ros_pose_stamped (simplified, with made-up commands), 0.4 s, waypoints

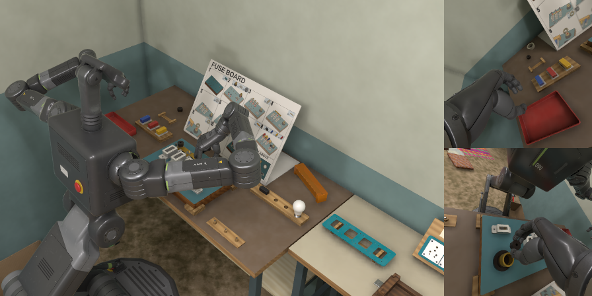R 386 -151 128, 0 0 -100, -85 53 0, 18, tips 15 31 124, 23 64 125, 6 63 125, -10 42 56, -22 42 51. L 362 406 172, 0 0 -100, -100 0 0, 32, tips 15 -23 124, 24 -70 125, 7 -70 125, -10 -40 66, -21 -39 59. Base. Camera -507 -1193 1272, 53 58 -62, 74 -67 1
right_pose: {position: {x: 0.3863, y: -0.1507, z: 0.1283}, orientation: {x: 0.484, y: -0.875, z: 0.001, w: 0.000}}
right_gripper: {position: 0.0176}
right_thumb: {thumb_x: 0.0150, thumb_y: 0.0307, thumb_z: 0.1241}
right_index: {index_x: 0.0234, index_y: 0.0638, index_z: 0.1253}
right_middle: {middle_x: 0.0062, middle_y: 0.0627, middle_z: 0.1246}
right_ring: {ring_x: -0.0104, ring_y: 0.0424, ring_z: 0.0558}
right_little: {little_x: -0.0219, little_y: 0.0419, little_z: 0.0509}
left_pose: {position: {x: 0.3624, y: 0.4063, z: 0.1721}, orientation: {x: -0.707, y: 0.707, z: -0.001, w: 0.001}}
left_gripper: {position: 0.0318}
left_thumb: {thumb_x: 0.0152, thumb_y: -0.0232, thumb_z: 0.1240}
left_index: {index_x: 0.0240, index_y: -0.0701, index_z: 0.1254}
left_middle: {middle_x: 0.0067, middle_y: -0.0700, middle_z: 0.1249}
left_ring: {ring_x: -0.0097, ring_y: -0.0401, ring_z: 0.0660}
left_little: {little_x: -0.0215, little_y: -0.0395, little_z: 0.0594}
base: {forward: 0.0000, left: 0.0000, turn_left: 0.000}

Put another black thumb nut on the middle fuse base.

right_pose: {position: {x: 0.4170, y: -0.0291, z: 0.1323}, orientation: {x: 0.686, y: -0.728, z: 0.000, w: -0.002}}
right_gripper: {position: 0.0031}
right_thumb: {thumb_x: 0.0160, thumb_y: 0.0444, thumb_z: 0.1201}
right_index: {index_x: 0.0223, index_y: 0.0571, index_z: 0.1230}
right_middle: {middle_x: 0.0061, middle_y: 0.0568, middle_z: 0.1221}
right_ring: {ring_x: -0.0106, ring_y: 0.0422, ring_z: 0.0557}
right_little: {little_x: -0.0215, little_y: 0.0418, little_z: 0.0510}
left_pose: {position: {x: 0.3627, y: 0.4071, z: 0.1722}, orientation: {x: -0.707, y: 0.707, z: -0.001, w: 0.001}}
left_gripper: {position: 0.0322}
left_thumb: {thumb_x: 0.0151, thumb_y: -0.0233, thumb_z: 0.1240}
left_index: {index_x: 0.0240, index_y: -0.0699, index_z: 0.1253}
left_ring: {ring_x: -0.0098, ring_y: -0.0401, ring_z: 0.0661}
left_little: {little_x: -0.0212, little_y: -0.0393, little_z: 0.0588}
base: {forward: -0.0001, left: 0.0000, turn_left: 0.000}
